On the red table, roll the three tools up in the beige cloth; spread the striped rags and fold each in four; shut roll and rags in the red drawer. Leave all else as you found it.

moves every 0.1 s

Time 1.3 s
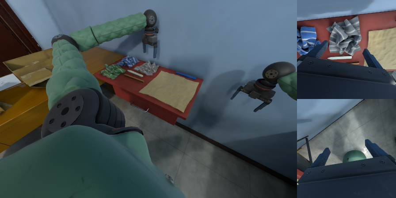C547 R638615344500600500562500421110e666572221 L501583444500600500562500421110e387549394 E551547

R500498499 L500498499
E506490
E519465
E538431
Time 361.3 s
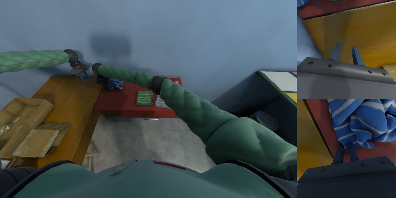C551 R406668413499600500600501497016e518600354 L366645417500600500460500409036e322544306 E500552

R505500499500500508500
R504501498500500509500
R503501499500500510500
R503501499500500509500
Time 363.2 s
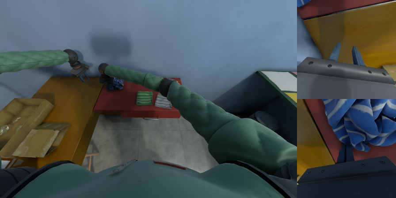C551 R408667413483599500599517498003e531606355 L366645417500600500460500409036e322544306 E500552

R503481493501499500500 L502498499500501500500
R503477487501497499500 L502498500500502500500
R503482480502496498500 L504498501500503500500
R504490474502496498500 L506498503500503500500
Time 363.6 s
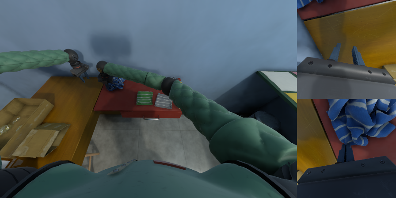C551 R409660408484599501599516501003e534604356 L366645417500600500457500410036e322544306 E500552

R503494471502495498500e501501500 L508499504500504501500
R504496470501495498500 L508500504500504501500
R504496471501496497500 L509500504500503500500
R505497471501495497500 L510499504500503500500
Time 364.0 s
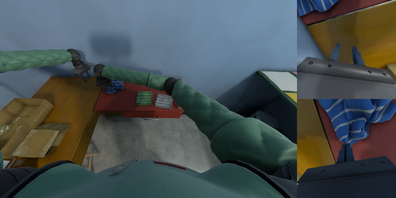C552 R410659396487599503599513508003e538605356 L369645420500600500453500412036e324545309 E500552

R506497471502492497500 L512499503500504500500
R510498472502490497500e504499501 L515500503500505500500
R514498474502488497500 L517500503500505500500
R518499476502487497500 L519500503500505500500
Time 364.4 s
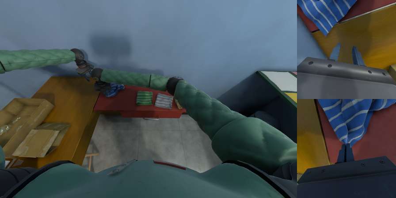C551 R413658385491599505597508521003e543605357 L375646422500600500447500415036e326545313 E500552

R520499478502488497500 L521501502500505500500e512501517
R522499478502488496500 L522500502501505500500
R523498480502487496500 L522500501501505500500
R524498482502487496500 L522501500500505500500
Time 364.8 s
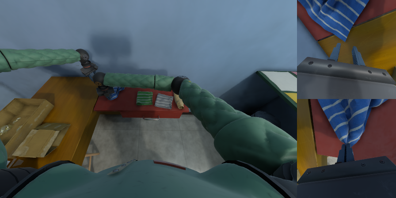C551 R421659376495600507592502539003e550605358 L383647422500600501441500419036e329544316 E500552

R525499484501487497500 L521502499500505500500
R526499485501486497500 L521502499500505500500
R527499486501486497500e520494503 L520502498500504500500
R527499487501486498500e520493503 L520502497500504500500
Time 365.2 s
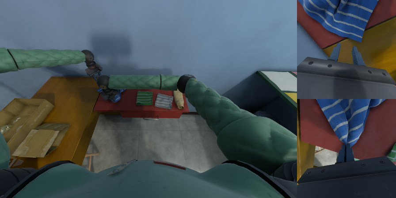C551 R432659370498600508583497556003e559603359 L391648422500600500436500423036e332545320 E500552

R528499489500486498500 L519502496500504500500
R528498491500487497500 L518503496500504500500
R524498493500490498500 L515502497500503500500e509503511
R517499495501493498500 L511501497500502500500e509502511
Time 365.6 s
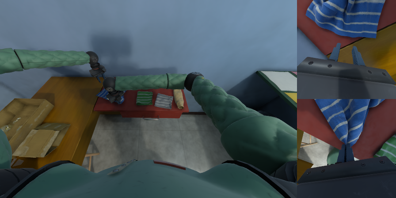C551 R442659366499600508571495570003e569600360 L398650421500600500432500427036e334546323 E500552

R509499497500496499500 L506499498
hold
hold
hold
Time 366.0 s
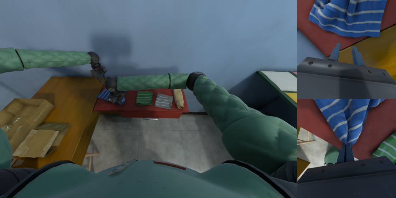C551 R444659366500600508569494572003e571599360 L399651421500600500431500427036e334545323 E500552

hold
hold
hold
L502498499
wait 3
